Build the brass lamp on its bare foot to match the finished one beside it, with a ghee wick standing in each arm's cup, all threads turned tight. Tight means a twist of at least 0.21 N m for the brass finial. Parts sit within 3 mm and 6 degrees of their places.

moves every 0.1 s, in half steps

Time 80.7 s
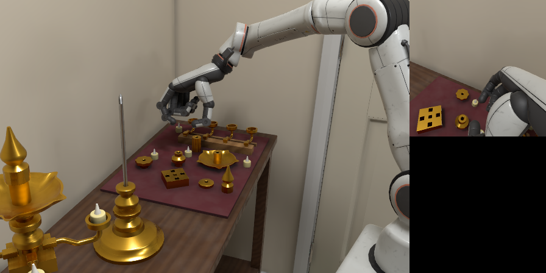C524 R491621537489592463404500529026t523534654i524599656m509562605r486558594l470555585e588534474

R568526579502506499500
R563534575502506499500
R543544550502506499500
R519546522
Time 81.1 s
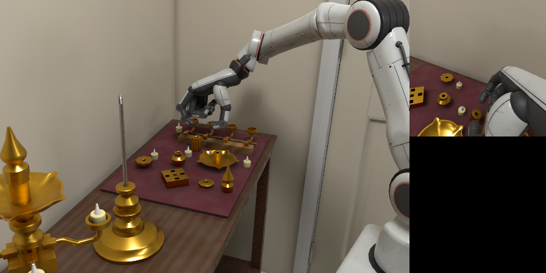C524 R502629551487592464406500533026t523534654i524599656m509562605r486558594l470555585e590537482

R505528504502502499500
R502508499
hold
hold
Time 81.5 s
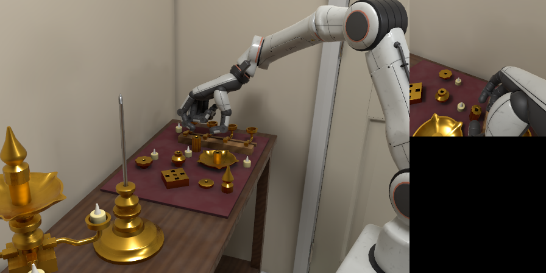C524 R502632551487593465406500534026t523534654i524599656m509562605r486558594l470555585e589538483

hold
hold
R498496496
hold
hold
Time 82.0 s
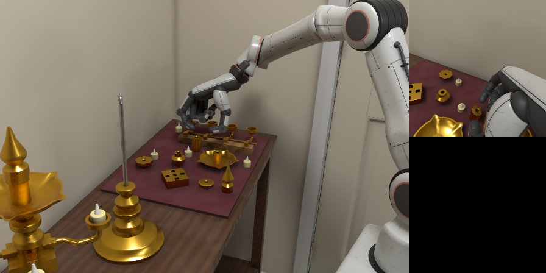C524 R502632551487593465406500533026t523534654i524599656m509562605r486558594l470555585e589538483

hold
R487516500t500502500i500499500
R474534503t500504499i500497499m500500499r500500499l500500499
R478546501t500503500i500498500m499500500r500499500l501500500
